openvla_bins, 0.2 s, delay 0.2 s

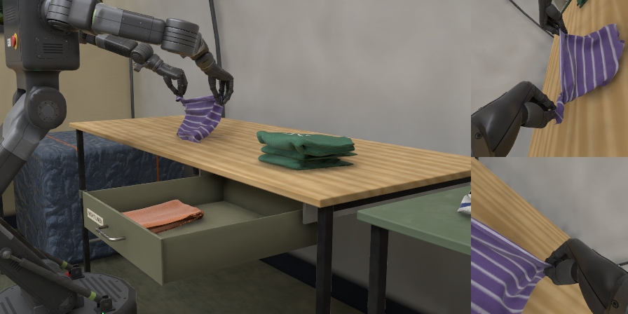R -56 -205 1931, 3 97 25, 78 -18 60, 0, tips 14 43 124, 22 52 126, 3 48 126, -13 47 122, -28 49 110. L -224 -251 2165, 29 86 42, -91 12 39, 0, tips 15 -42 124, 23 -53 126, 4 -45 124, -13 -47 122, -28 -49 109. Base. Camera 1062, 0 -98 -18

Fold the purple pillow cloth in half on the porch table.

138 136 136 126 129 129 0 128 128 128 128 128 128 128 128 128 128 128 128 128 128 128 138 135 136 129 126 126 0 128 128 128 128 128 128 128 128 128 128 128 128 128 128 128 128 128 128
